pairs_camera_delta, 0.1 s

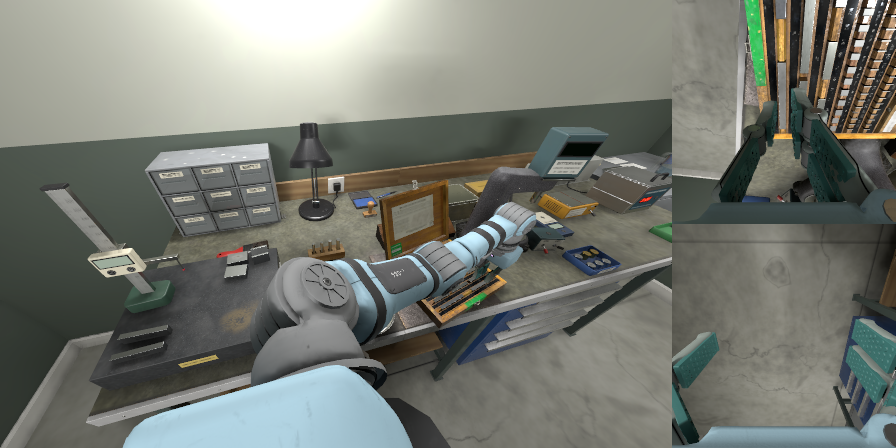R 569 451 164, 0 77 63, -25 -61 75, 120. L 440 149 662, 18 70 69, -46 -56 69, 14. Camera 1529, 0 -77 -63

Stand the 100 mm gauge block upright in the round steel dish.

R: position x=+0 y=+0 z=+0 | L: position x=+2 y=+18 z=+12 rotation rx=+0.0 ry=+0.1 rz=-0.1
